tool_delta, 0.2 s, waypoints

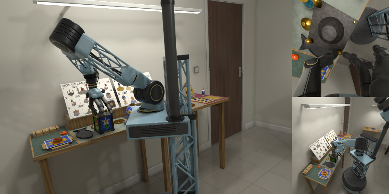R -368 342 1287, 3 100 -3, 82 -4 -57, 14, tips 0 -20 176, 30 103 172, 0 17 178, -30 103 172. Base. Camera 502, -2 20 98, 100 9 0

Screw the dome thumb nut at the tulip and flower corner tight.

R501500499497503451505t500497500i500510494m500504500r500510494 B500500500
